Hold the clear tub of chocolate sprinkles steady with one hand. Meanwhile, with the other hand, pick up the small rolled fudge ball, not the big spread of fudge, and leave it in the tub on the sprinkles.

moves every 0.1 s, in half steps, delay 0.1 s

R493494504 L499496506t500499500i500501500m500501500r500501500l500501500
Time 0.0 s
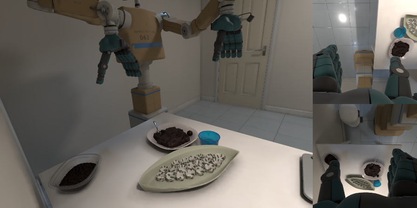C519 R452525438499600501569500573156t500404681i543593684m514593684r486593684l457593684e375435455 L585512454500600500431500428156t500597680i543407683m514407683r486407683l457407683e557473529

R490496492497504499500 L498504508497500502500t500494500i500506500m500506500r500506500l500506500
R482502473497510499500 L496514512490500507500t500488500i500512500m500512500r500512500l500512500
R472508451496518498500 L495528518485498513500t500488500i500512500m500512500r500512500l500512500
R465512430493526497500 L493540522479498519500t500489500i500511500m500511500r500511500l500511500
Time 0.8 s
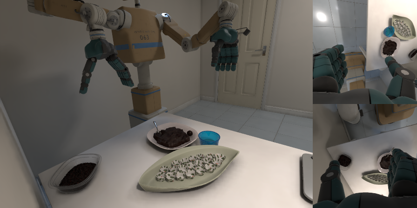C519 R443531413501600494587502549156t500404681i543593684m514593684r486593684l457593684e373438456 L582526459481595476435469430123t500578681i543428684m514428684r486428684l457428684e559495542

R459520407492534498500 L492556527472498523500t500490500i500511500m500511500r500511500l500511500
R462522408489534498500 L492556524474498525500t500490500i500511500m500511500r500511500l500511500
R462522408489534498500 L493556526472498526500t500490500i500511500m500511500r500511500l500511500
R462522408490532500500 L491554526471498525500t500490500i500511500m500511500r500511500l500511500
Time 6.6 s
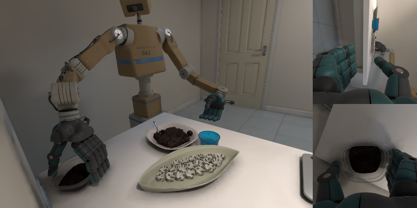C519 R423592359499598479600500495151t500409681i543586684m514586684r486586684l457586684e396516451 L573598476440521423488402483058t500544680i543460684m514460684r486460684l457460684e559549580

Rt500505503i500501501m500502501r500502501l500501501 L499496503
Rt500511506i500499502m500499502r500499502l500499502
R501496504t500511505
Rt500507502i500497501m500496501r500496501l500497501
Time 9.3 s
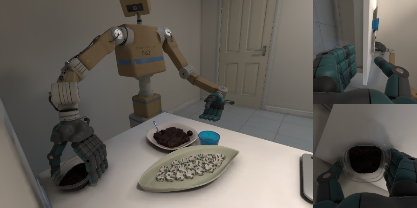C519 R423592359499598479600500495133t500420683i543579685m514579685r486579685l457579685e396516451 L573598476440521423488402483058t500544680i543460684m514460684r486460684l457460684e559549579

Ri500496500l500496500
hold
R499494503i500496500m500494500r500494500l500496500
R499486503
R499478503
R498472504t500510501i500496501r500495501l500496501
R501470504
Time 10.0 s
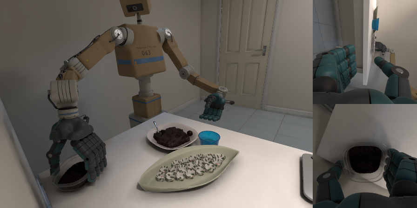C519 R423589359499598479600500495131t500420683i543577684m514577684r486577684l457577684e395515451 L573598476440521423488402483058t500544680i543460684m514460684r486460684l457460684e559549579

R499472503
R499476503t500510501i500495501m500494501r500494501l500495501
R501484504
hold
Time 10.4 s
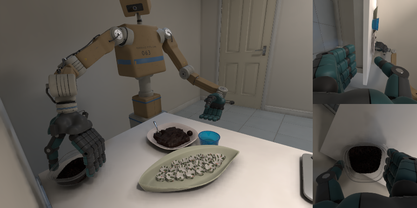C519 R423585359499598479600500495129t500422682i543577684m514577684r486577684l457577684e393512450 L573598476440521423488402483058t500544680i543460684m514460684r486460684l457460684e559549579

hold
Rt500510501i500495500m500493500r500493500l500495500
R501492504
R508480509500494500500
R521466517500484500500
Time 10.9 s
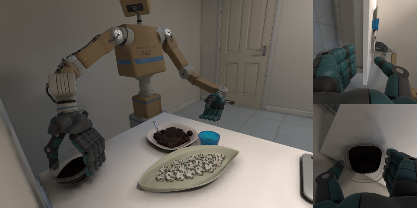C519 R424585359499598479600500495126t500423682i543575684m514575684r486575684l457575684e393512450 L573598476440521423487402483058t500544680i543460684m514460684r486460684l457460684e559549579

R538458525500474500500
R554460534500468500500t500508502m500496501r500496501
R563472540500466500500t500506501i500498501m500497501r500497501l500498501
R564486541500464500500t500505501
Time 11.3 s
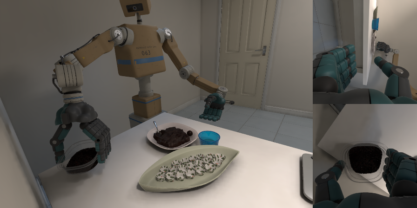C519 R432578364502598479599500513126t500423682i543574684m514574684r486575684l457574684e390510451 L573598476440521423488402483058t500544680i543460684m514460684r486460684l457460684e559549579

R567494542502462499500t500505501m500497501r500497501
R570496542501462497500t500506501
R571494544501464497500t500509502i500496501m500495501r500495501l500496501
R568494543500464500500t500510502
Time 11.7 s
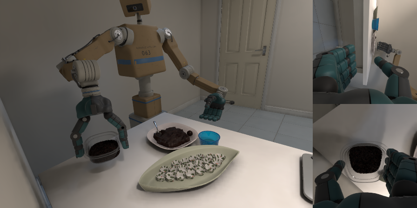C519 R447576373508598480592500540127t500422681i543575684m514575684r486575684l457575684e391513452 L573598476440521423488402483058t500544680i543460684m514460684r486460684l457460684e559549579

R570494542500462500500t500512502i500494501m500493501r500493501l500494501
R568496543502462499500
R568494543502464499500i500495500l500495500
R568494543500464500500
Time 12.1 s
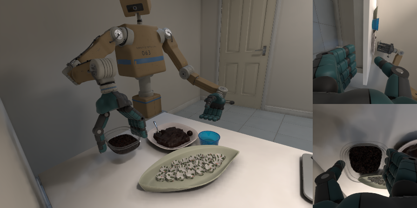C519 R462576382513598484576500565126t500423681i543575684m514575684r486575684l457574684e396519453 L573598476440521423488402483058t500544680i543460684m514460684r486460684l457460684e559549579

R571494544501464497500
R571494544501464497500t500509501i500497500m500496500r500496500l500497500
R569496545500462500500t500508501i500498500m500497500r500497500l500498500
R570496547500462500500t500506501m500498500r500498500
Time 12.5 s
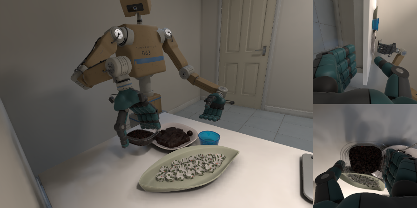C519 R478576391518598488555500583125t500423681i543574684m514574684r486574684l457574684e405526453 L573598476440521423488402483058t500544680i543460684m514460684r486460684l457460684e559549580

R571496548502464499500t500504501i500499501l500498501
R570496550502464499500t500502500i500499500m500498500r500499500l500499500
R570496550500464500500t500501500m500499500
R569496552500464500500i500499500l500499500
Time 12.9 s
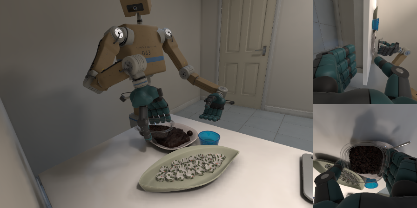C519 R493576401520598494529500596127t500422681i543575684m514575684r486575684l457575684e418534455 L573598476440521423488402483058t500544680i543460684m514460684r486460684l457460684e559549580

R570496554500464500500
R571498556500462500500
R571498556500462500500t500503501m500499500r500499500l500499500
R571498556500464500500i500499500
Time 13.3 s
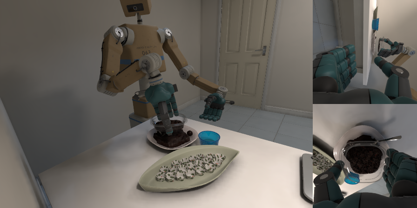C519 R509577413521598500500500600130t500420680i543575684m514575684r486575684l457575684e433540460 L573598476440521423488402483058t500544680i543460684m514460684r486460684l457460684e559549580

R572498560502464499500
R572498560502464499500
R572500560499464498500t500506502i500498501m500498501r500498501l500498501
R572506560499464498500
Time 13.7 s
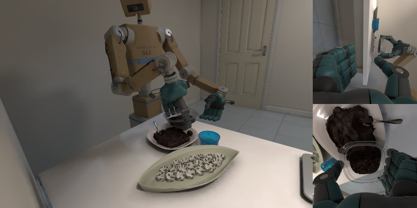C519 R525577425520598506472500596131t500419680i543576683m514576683r486576683l457576683e450544466 L574598476440521423488402483058t500544680i543460684m514460684r486460684l457460684e559549580

R567512561500464500500t500507502i500497501m500497501r500497501l500497501
R567516561500462500500t500509502i500496501m500496501r500496501l500496501
R564522558500464500500t500513502i500494501m500494501r500494501l500494501
R559524552499468498500t500514502
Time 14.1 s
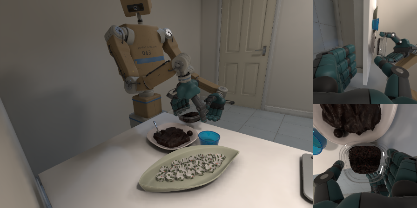C519 R540581438517598512445500584131t500420681i543576684m514576684r486576684l457576684e466545475 L574598476440521423488402483058t500544680i543460684m514460684r486460684l457460684e558549580

R540528538499480498500i500494501m500494501r500494501l500494501
R521526524499490498500t500512502
R507516510t500509502i500495501r500495501l500495501
Rt500507501i500497500m500496500r500496500l500497500
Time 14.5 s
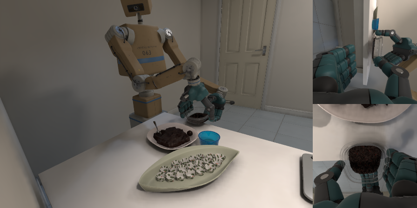C519 R550587446515598514432500573127t500422681i543575684m514575684r486575684l457575684e474545482 L574598476440521423488402484058t500544680i543460684m514460684r486460684l457460684e558549580

R497496499t500505501r500497500
Rt500504501i500498500m500498500r500498500l500498500
Rt500503501i500499500l500499500
R498496501500500500500t500501500m500499500r500499500
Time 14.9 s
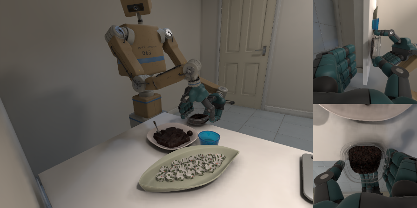C519 R550588446516598514432501573127t500422681i543575684m514575684r486575684l457575684e474545483 L574598476440521423488402484058t500544680i543460684m514460684r486460684l457460684e558549580

Rt500501500i500500501l500500501
Rm500499500r500499500
R498498501t500502501 L493492497
R498504501t500504501i500498500l500498500 L487488487
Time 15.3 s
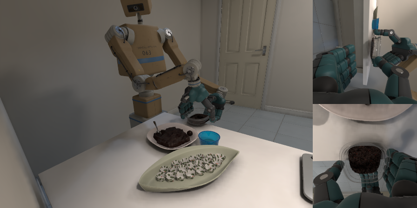C519 R550588446515598514432500573130t500420680i543576684m514576684r486576684l457576684e474545483 L574598476440521423488402484058t500544680i543460684m514460684r486460684l457460684e559549580

R497510502t500506501r500497500 L477484477
R497510502t500509502i500497501m500497501r500497501l500497501 L473480470
R498508501 L468482464
R498508501t500507502i500497501m500497501r500497501l500497501 L465490459
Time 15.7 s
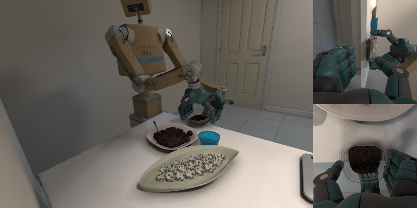C519 R550591446515598514432500573131t500420680i543576683m514576683r486576683l457576683e474546483 L570595471440521423488402484058t500544680i543460684m514460684r486460684l457460684e556550578

R498506501 L463494455
R498502501t500508502i500496501m500496501r500496501 L460496455
Rt500509502m500495501r500495501l500496501 L463496460
Ri500495501l500495501 L470496467
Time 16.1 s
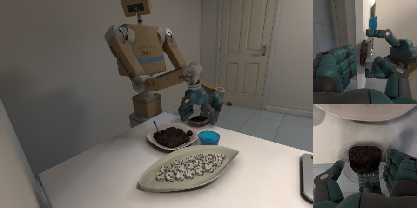C519 R551592446515598514432500573130t500420680i543576684m514576684r486576684l457576684e474545483 L562595461440520423488402484058t500544680i543460684m514460684r486460684l457460684e553548571

Rt500510502 L482500481t500495500i500505500m500505500r500505500l500505500
Rr500495501 L491504494
L497508502t500495500i500506500m500506500r500506500l500506500
L498508504t500495500i500506500m500506500r500506500l500506500
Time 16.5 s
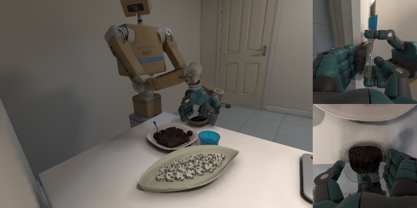C519 R550592446514598514432499573129t500422681i543576684m514576684r486576684l457576684e475545483 L558596456440520423488402484053t500542681i543463684m514463684r486463684l457463684e551546566

L498506504t500495500i500506500m500506500r500506500l500506500
L499506503t500495500i500505500m500505500r500505500l500505500
Rt500507501 L499504503t500494500i500505500m500505500r500505500l500505500
Lt500494500i500505500m500505500r500505500l500505500
